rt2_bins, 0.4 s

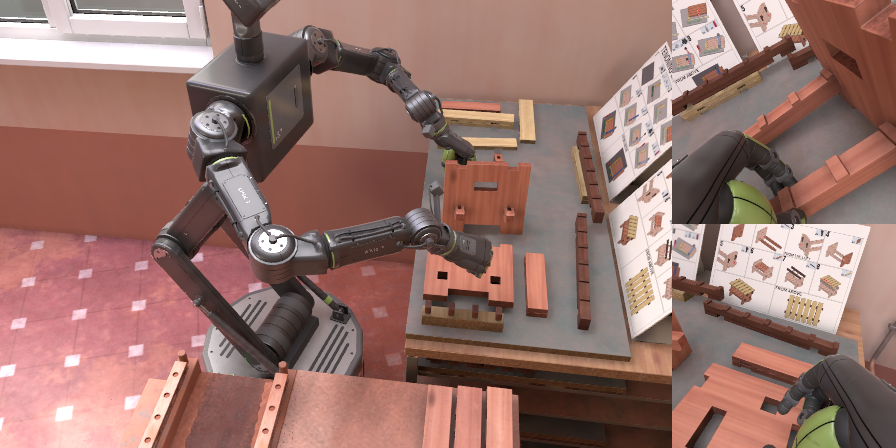R 593 -102 909, -10 45 -89, 97 24 1, 19, tips 15 22 124, 15 68 126, 6 43 75, -10 40 66, -21 39 60. L 462 239 851, 6 -19 -98, -94 -33 0, 16, tips 18 -31 125, 24 -61 126, 8 -62 125, -10 -43 56, -22 -42 51. Base. Camera 822 -1212 1972, -34 68 -65, 91 41 -4

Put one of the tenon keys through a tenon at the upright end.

0 155 73 118 98 122 127 230 128 134 129 127 131 129 128 128 128 128 128 128 128 128 128 128 128 128 128 128 128 253 127 128 128 128 128 128 128 128 128 128 128 128 128 128 128 128 128 128
